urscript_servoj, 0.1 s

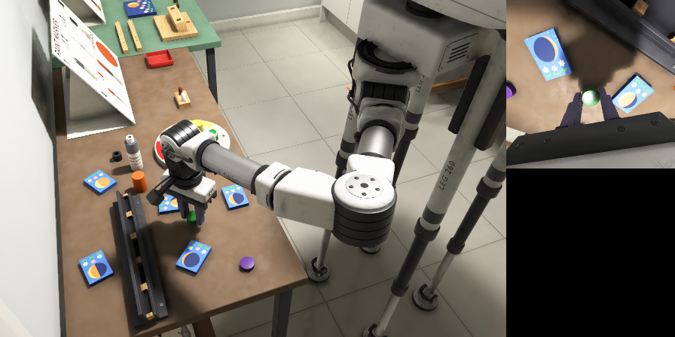R joints -45 96 95 119 87 82 77, 656 -102 793, 0 0 -100, 50 -87 0, 31. Torso joints 544. Base. Camera 870 481 1534, -39 -60 -70, -84 54 1
servoj([-0.7903, 1.6810, 1.6567, 2.0704, 1.5150, 1.4386, 1.3481])
rq_move(184)
set_torso([0.544])
set_base([0.000, 0.000, 0.0000])

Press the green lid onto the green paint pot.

servoj([-0.7715, 1.7333, 1.5756, 2.0896, 1.4308, 1.4838, 1.3086])
rq_move(209)
